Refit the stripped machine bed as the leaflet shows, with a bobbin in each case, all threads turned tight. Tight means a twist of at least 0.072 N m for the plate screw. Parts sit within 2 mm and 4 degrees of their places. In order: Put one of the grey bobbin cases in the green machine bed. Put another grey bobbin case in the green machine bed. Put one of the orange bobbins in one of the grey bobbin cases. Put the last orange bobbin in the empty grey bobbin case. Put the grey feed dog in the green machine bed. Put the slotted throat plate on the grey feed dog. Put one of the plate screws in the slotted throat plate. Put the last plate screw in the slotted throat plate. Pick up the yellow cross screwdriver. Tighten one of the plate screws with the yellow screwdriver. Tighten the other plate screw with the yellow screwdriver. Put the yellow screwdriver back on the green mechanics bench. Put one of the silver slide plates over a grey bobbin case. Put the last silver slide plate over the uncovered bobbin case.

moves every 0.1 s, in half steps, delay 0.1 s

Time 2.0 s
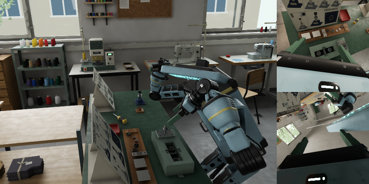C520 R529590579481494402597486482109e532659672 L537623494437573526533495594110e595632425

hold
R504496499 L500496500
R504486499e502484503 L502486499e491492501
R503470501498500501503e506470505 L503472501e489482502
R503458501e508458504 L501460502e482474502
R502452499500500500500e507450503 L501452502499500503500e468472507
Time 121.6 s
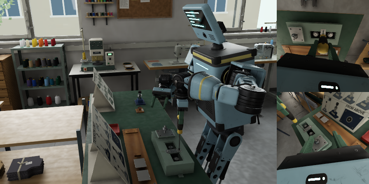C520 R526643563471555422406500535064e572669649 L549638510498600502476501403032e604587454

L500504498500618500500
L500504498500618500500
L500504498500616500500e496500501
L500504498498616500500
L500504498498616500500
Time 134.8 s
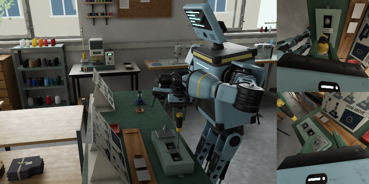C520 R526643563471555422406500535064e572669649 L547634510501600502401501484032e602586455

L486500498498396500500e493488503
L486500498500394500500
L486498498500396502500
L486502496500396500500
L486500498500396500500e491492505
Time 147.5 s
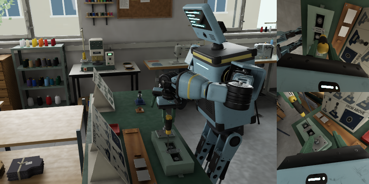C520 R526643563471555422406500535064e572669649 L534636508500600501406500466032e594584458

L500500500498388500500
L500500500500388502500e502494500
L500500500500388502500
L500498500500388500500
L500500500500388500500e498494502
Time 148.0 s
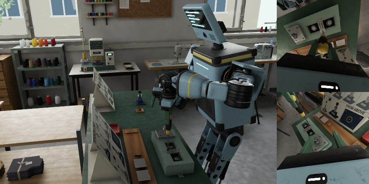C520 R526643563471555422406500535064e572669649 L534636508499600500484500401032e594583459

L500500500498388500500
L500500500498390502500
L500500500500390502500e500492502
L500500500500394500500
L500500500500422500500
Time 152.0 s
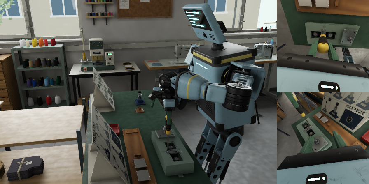C520 R526643563471555422406499535064e572669649 L534636507501600500479500598032e594586459

L500502500498388500500e500494500
L500500502498390500500
L500500502500388502500
L500500500500388502500e502496498
L500498500500388500500
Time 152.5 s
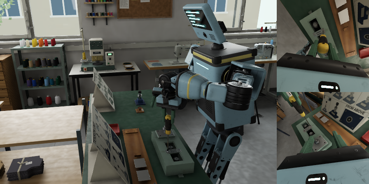C520 R526643563471555422406500535064e572669649 L534636508500600501404500529032e594585458

L500498500500390500500
L500498500498388500500e502492500
L500502500498388500500
L500500500500388502500
L500500500500388502500e502494500
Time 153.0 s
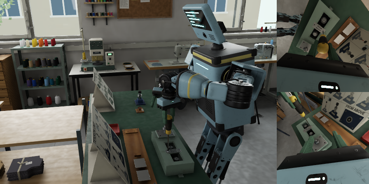C520 R526643563471555422406500535064e572669649 L534636508500600500428500430032e594584458

L500500500500388500500
L500500500500388500500
L500500500500388500500e500494502
L500498500500390502500
L500498500498390502500
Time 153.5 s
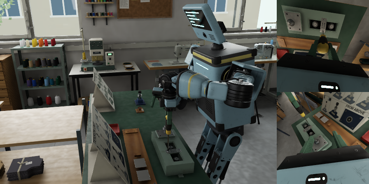C520 R526643563471555422406500535064e572669649 L534636508499600500526500404032e594582459

L500502500498388500500e498494502
L498500500500394500500
L500500500500420500500
L502504500500454500500
L500506500500480500500
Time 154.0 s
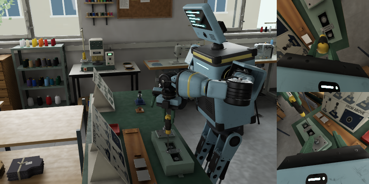C520 R526643563471555422406500535064e572669649 L534636508500600499592500460032e594582459

L500508500
L500508500500500500500
hold
hold
L500504500500548498500e500500498
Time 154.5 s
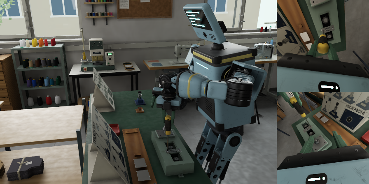C520 R526643563471555422406500535064e572669649 L534637508499600500594501465032e594582459

L500504500500598498500
L502504500500616498500e500500500
L502504498500616500500
L502504498500616498500
L500504500500616498500
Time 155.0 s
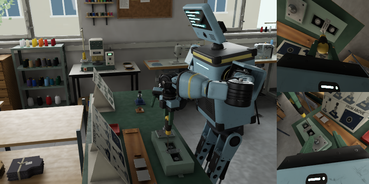C520 R526643563471555422406500535064e572669649 L534637508499600501519501402032e594583459

L500504500500614498500e498502500
L500504498500614498500
L502504498500616500500
L502504498500616500500
L500504500500614498500e498500502
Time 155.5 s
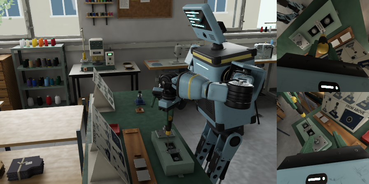C520 R526643563471555422406500535064e572669649 L534637508499600501422500438032e594585458

L500504500498614498500
L500504500500616500500
L500504498500616500500
L500504498500616498500e498502500
L500504498500616498500
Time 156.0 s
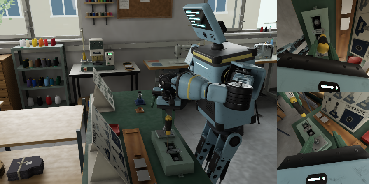C520 R526643563471555422406500535064e572669649 L534637508500600501409500541032e594585459

L500504498500614500500
L502504498500614500500e500500500
L500504498500614500500
L500504500500616498500
L500504500500616498500
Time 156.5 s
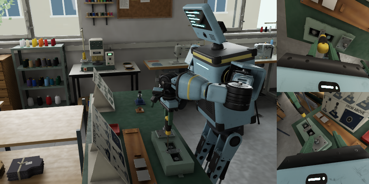C520 R526643563471555422406500535064e572669649 L534637508501600500494500600032e593586459

L500504498500608498500e500498500
L500498498500566500500
L500494498500516500500
L500492500498456500500
L500494500498410500500
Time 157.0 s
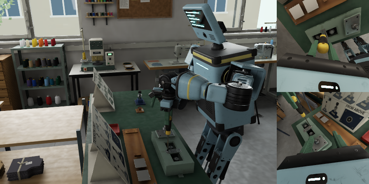C520 R526643563471555422406500535064e572669649 L534637507501600500530500595032e593586459

L500498502500392500500
L500500500500388500500e502494500
L500500500498388500500
L500500502498388502500
L500500502500388502500e502496498
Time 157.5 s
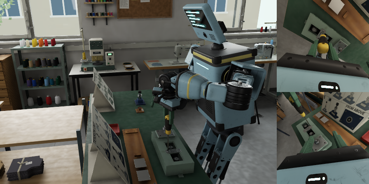C520 R526643563471555422406500535064e572669649 L534636508501600500432501573032e593585459

L500498500500388502500
L500500498500390500500
L500500500500388500500e502494500
L500500500500388500500
L500498500498390500500
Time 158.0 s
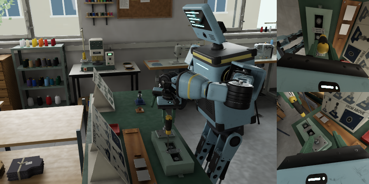C520 R526643563471555422406500535064e572669649 L534636508500600501403500476032e594584458

L500500500498388500500e500494502
L498500500500388502500
L498500500500388502500
L500502500500388500500e498492502
L500498500500388500500
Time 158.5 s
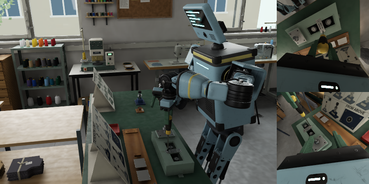C520 R526643563471555422406500535064e572669649 L534637507499600500474500403032e594583459

L500498502500388500500
L500500500500388500500
L500500500498388500500e498494502
L500500500498388502500
L500500500498394502500e500490502
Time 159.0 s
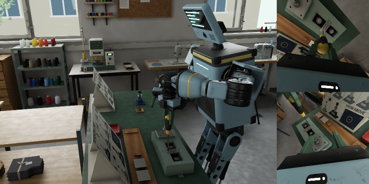C520 R526643563471555422406500535064e572669649 L534636508499600499572500431032e594582459

L500500500500422500500
L500500500500456500500
L500508500500480500500
L500510500
L502508500
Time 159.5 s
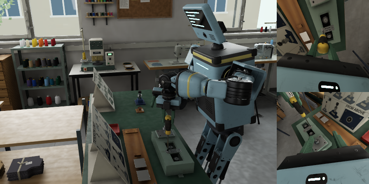C520 R526643563471555422406500535064e572669649 L534637508500600499594500465032e594581459

hold
hold
L500504498
L500504498500508500500
L500504498500548500500
L500504500500592498500
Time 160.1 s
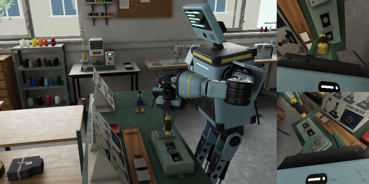C520 R526643563471555422406500535064e572669649 L534637508499600499591501459032e594582459

L500504500500614498500e500502500
L502504500500616498500
L502504498500616498500
L502504498500616498500e500504498
L502504498500616498500
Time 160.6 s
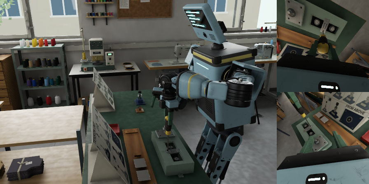C520 R526643563471555422406500535064e572669649 L534637508499600501510501400032e594583459

L502504500500618498500
L500504500500618498500e498502502
L500504498500616498500
L502504498500616500500
L502504498500616500500
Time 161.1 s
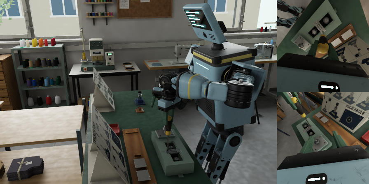C520 R526643563471555422406500535064e572669649 L534637508500600502415501447032e594584458

L500504498500614500500e496500501
L500504498500616498500
L500504500498616500500
L502504500500616500500
L500504498500616498500e498500502
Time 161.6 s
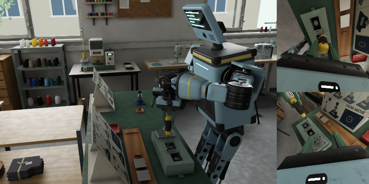C520 R526643563471555422406500535064e572669649 L534638508500600501414500551032e594585458

L500504498500614498500
L500504498500614500500
L500504498500616500500
L500504498500616500500e498500502
L500504498500606498500
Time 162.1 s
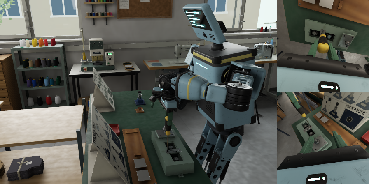C520 R526643563471555422406500535064e572669649 L534638508501600500506500600032e593586459

L500500500500566500500
L500494500498516500500
L500492500498458500500
L500494500500412500500e502492500
L500498500500392500500
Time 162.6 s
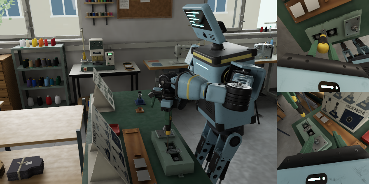C520 R526643563471555422406500535064e572669649 L534637508501600500522500598032e593585459

L500500500498388500500
L500500500498388502500e500494500
L500500500500388502500
L500500500500388500500
L500498500500388500500e502494500
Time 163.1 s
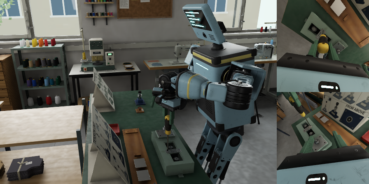C520 R526643563471555422406500535064e572669649 L534637507501600501425500566032e594585458

L500500500498388500500
L500500500498388502500
L500502502500388502500e502494500
L500500500500388500500
L500498500500388500500
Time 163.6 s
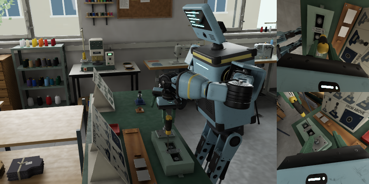C520 R526643563471555422406500535064e572669649 L534637508500600501406500466032e594583458

L500500500500390500500e502492500
L500500500500388500500
L500498500498388500500
L500500500498388500500
L498500500500388502500e500494502
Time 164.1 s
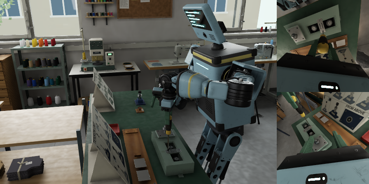C520 R526643563471555422406500535064e572669649 L534636508500600500484500401032e594582459

L500500500500388502500
L500500500500390500500
L500500500500390500500e498492502
L500500500498392502500
L500500500498422502500
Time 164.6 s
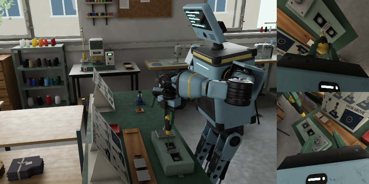C520 R526643563471555422406500535064e572669649 L534637507499600500578500438032e594580459

L500500500500456500500
L500506500500480500500
L500510500500494500500
hold
hold
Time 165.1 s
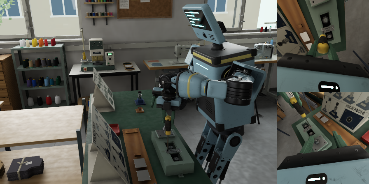C520 R526643563471555422406500535064e572669649 L534638508499600499594500465032e594581459

L500504500500548498500
L500504498500598498500e502504498
L502504498500614498500
L502504498500616498500
L502504500500616498500e500502500
